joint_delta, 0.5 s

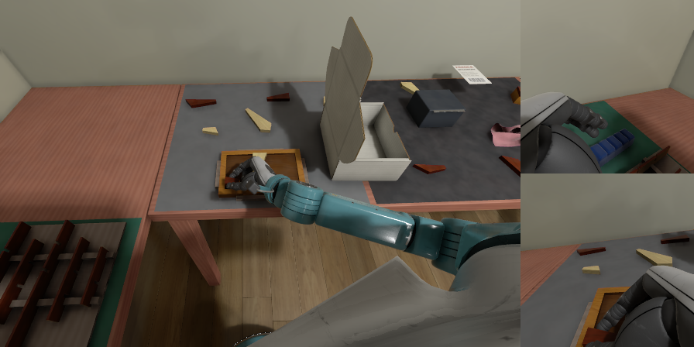R joints 12 36 -39 116 -12 -47 115, 495 -142 41, 46 64 -62, 82 -57 2, 5, tips 16 32 125, 15 61 126, 6 44 68. L joints -40 30 46 133 65 -40 52, 359 421 159, 58 -58 -57, -71 -71 0, 96, tips 15 12 123, 21 -106 124, 4 -106 125. Torso joints 305. Base. Head -27 53. Camera 135 -34 552, 54 -28 -79, -46 -89 0

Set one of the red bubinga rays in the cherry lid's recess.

R562475458500541365416495t500504499i500496499m500500499 B500500500
